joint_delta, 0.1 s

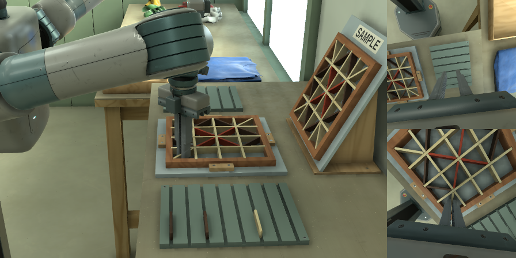R joints 111 22 -111 119 -79 70 47, 480 -49 20, 0 0 -100, 71 -71 0, 5. L joints 121 60 -105 109 -72 96 -132, 529 372 156, 0 0 -100, 0 100 0, 30. Torso joints 600. Camera 455 -1127 602, 4 90 -43, 100 -4 0

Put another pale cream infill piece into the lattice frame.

R497501496500496497499495 L500498500497501501499500 T499
